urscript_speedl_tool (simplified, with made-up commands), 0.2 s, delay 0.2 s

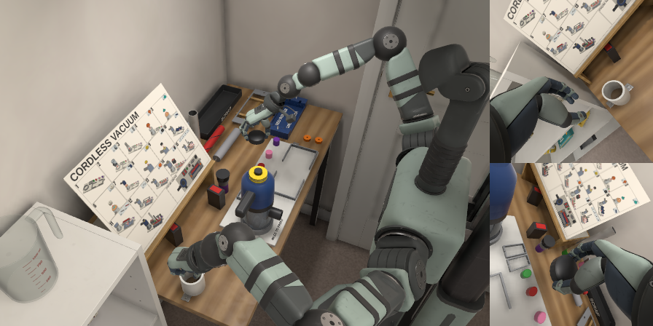R 31 892 999, 0 100 -1, -100 0 -5, 46, tips 13 8 105, 20 66 105, 5 67 105, -8 36 46. L -139 891 514, 1 100 0, 91 -1 -41, 26, tips 13 -20 105, 20 -58 106, 6 -58 105, -9 -34 55. Base. Camera 1092, 0 71 70, 100 0 0

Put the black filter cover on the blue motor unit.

right: speedl(in_tool([0.133, 0.021, -0.099, 0.02, 0.01, -0.68]), a=5)
right: rq_move(155)
right: set_thumb([0.000, 0.000, 0.000])
right: set_index([0.000, 0.000, 0.000])
right: set_middle([0.000, 0.000, 0.000])
right: set_ring([0.000, 0.000, 0.000])
left: speedl(in_tool([0.000, 0.000, 0.000, 0.00, 0.00, 0.00]), a=5)
left: rq_move(173)
left: set_thumb([0.000, 0.000, 0.000])
left: set_index([0.000, 0.000, 0.000])
left: set_middle([0.000, 0.000, 0.000])
left: set_ring([0.000, 0.000, 0.000])
set_base([0.000, 0.000, 0.00])
